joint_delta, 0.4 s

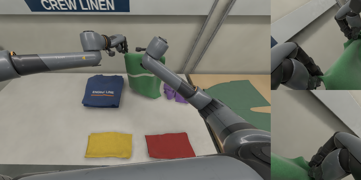R joints 39 33 -35 104 -7 -88 65, 678 -183 1187, 40 -17 -90, 83 -36 44, 0, tips 18 37 123, 24 52 125, 6 54 126, -13 48 121. L joints 84 62 -89 104 35 -18 66, 676 8 1207, 34 -31 -89, -68 58 -46, 0, tips 12 -40 123, 24 -51 125, 6 -56 127, -13 -48 121. Torso joints 788. Base. Head -5 52. Camera 125 -6 1536, 61 -5 -79, -9 -100 0

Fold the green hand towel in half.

R541508518472499517482500t505540478i498474486m500484491r500500500 L566469475428577544460500t511460477i498526486m500517491r500500500 B500500500
